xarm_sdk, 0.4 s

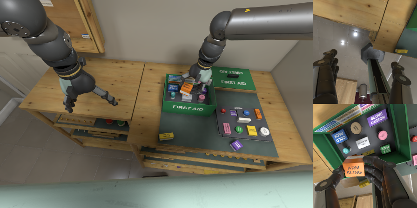R 553 -198 1028, 2 9 -100, -46 -88 -9, 44, tips 0 -57 146, 23 4 144, 0 5 144, -23 4 144. L 409 210 1141, 0 0 -100, 0 -100 0, 126, tips 0 76 145, 23 -74 147, 0 -74 147, -23 -74 147. Base. Camera 126 -3 1549, 55 -2 -83, -5 -100 0
right.set_servo_cartesian([552.6, -197.8, 1027.6, -174.9, 1.3, -27.5])
right.set_gripper_position(298)
right.move_thumb(0.0, -57.3, 145.9)
right.move_index(23.0, 4.1, 143.5)
right.move_middle(0.0, 4.6, 144.4)
right.move_ring(-23.0, 4.2, 144.4)
left.set_servo_cartesian([408.5, 209.9, 1141.3, 180.0, 0.2, 0.0])
left.set_gripper_position(850)
left.move_thumb(0.0, 75.7, 144.9)
left.move_index(23.0, -74.1, 146.5)
left.move_middle(0.0, -74.1, 146.5)
left.move_ring(-23.0, -74.1, 146.5)
base.move(0.0, 0.0, 0.0)

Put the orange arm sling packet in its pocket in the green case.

right.set_servo_cartesian([549.7, -146.4, 1028.0, -174.6, 1.2, -10.2])
right.set_gripper_position(199)
right.move_thumb(0.0, -48.9, 146.9)
right.move_index(23.0, 2.2, 142.6)
right.move_middle(0.0, -0.1, 142.4)
right.move_ring(-23.0, -0.2, 142.5)
left.set_servo_cartesian([408.5, 210.7, 1141.4, 179.9, 0.2, 0.0])
base.move(-0.1, -0.2, 0.0)
